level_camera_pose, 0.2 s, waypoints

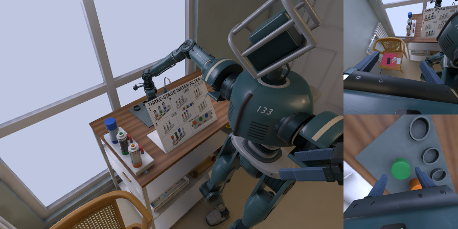R -173 808 1089, 0 100 -1, -36 1 93, 76. L 243 367 262, -70 60 39, 67 38 63, 110. Base. Camera 882, -3 64 77, 100 4 0
R457702522500600499464501593076 L561592316430560539567538563110 B500500500

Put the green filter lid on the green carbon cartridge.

R457708522500600499464501593076
